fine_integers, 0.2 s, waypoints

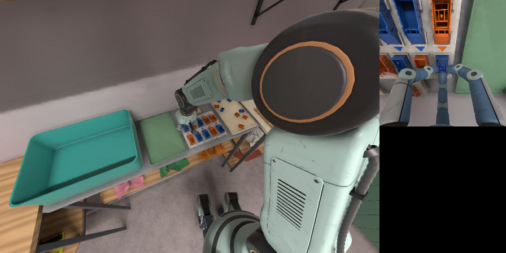R 437 209 40, 20 7 -98, 17 98 11, 12, tips 0 -20 146, 15 9 146, -3 2 145. Camera 50 206 592, 56 -3 -83, -6 -100 0
43740,20910,4043,2718,29306,1348,1174,0,-1988,14591,1516,925,14605,-347,191,14486

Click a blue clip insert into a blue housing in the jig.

43756,20909,4028,2719,29304,1349,0,0,-1733,14510,1047,646,14389,-76,81,14330
